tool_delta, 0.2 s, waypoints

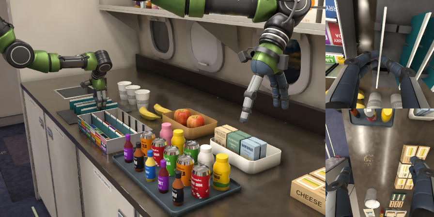R 234 274 787, 0 100 0, 76 0 65, 126, tips 0 -75 146, 12 74 147, -12 74 147. L -303 524 1572, 0 100 0, -53 0 85, 1, tips 0 9 146, 12 -9 147, -12 -9 147. Base. Camera 579, 0 32 95, 100 1 0

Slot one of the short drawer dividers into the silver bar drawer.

R500500500 L500500494500500500499t500494497i500505498m500505498 B500500500
